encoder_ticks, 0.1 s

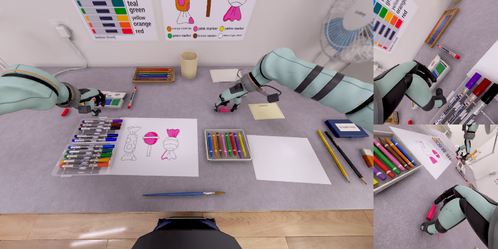R joints 90 64 -62 88 136 -77 -32, 607 -150 12, 0 0 -100, 0 100 0, 34, tips 13 8 104, 13 72 105, 6 37 62. L joints 99 95 -80 121 81 -66 74, 585 312 39, 0 8 -100, -100 7 1, 9, tips 15 -24 91, 15 -55 91, 5 -36 62. Torso joints 65. Base. Head 0 33. Camera 287 0 390, 55 0 -83, 0 -100 0
3077,2777,1340,3046,3600,1175,1690,34,13,8,104,13,72,105,6,37,62,3177,3133,1139,3420,2972,1300,2887,9,15,-24,91,15,-55,91,5,-36,62,65,0,0,2048,2047,2423

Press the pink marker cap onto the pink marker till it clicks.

3101,2787,1323,3049,3619,1175,1691,32,13,9,104,13,70,105,6,37,62,3177,3133,1139,3420,2972,1300,2887,9,15,-24,91,15,-55,91,5,-37,61,65,0,0,2048,2047,2423
